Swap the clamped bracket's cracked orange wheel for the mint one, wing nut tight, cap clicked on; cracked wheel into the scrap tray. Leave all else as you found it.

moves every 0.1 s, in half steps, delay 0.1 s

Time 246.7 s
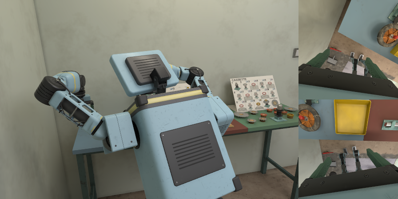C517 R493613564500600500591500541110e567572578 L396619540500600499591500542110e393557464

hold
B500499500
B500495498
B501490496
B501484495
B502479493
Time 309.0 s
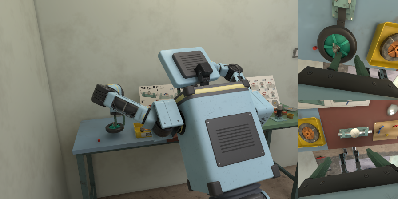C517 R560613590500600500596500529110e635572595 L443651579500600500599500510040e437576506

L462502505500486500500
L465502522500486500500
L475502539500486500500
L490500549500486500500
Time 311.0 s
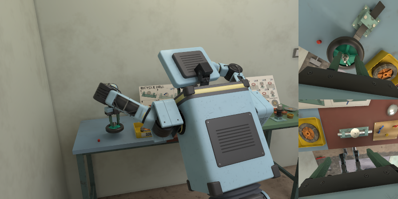C517 R560613590500600500596500529110e635572595 L434651587500600500583500556040e439576511

L524500532500488500500
L534500514502488501500
L540500499502486501500
L538500478500486500500
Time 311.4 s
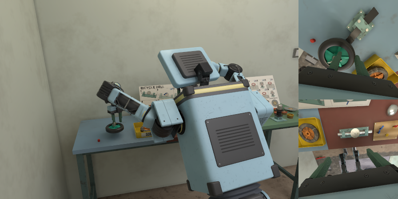C517 R559613590500600500596500529110e635572595 L439652592500600500577500563040e442575518

L529500466501488498500
L513500460500488497500
L495500462498486499500
L476500471500486500500
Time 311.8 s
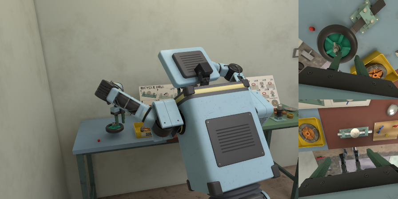C517 R560613590500600500596500529110e635572595 L444652585500600500571500570040e441573513

L464502485500486500500
L457502499498486499500
L456502513497488500500
L471500506499492502500
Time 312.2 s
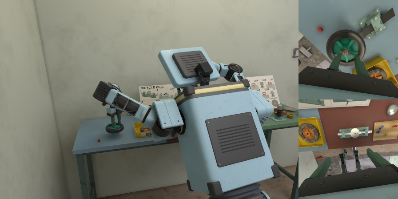C517 R560613590500600500596500529110e635572595 L437652583501600500564499577040e439574509

L489500495
hold
hold
L500500500
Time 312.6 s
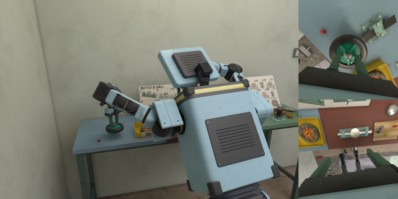C517 R560613590500600500596500529110e635572595 L434652583500600500562500579040e439574509

hold
L500500500500500500469
hold
hold
hold
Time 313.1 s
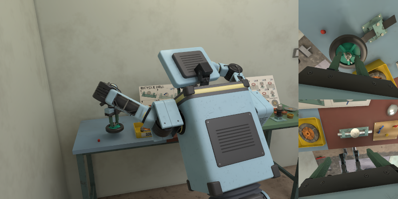C517 R560613590500600500596500529110e635572595 L434652583500600500562500579035e439574509

hold
hold
hold
hold
L502500501501508498500
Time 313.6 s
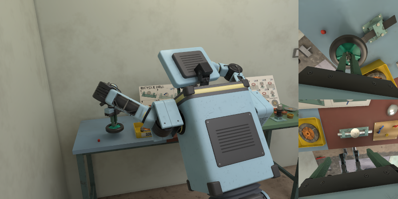C517 R560613590500600500596500529110e635572595 L434652583500600500562500579013e439574509

L502500501501540498500
L500500500500578500500
L500500500502596501500
L502500501502600501500
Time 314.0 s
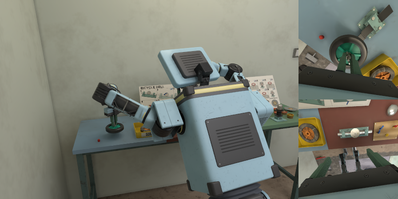C517 R560613590500600500596500529110e635572595 L434652583500600500581500558013e438576509

L502500501500600500500
L502500501500598500500
L500500500500600500500
L500500500502600501500
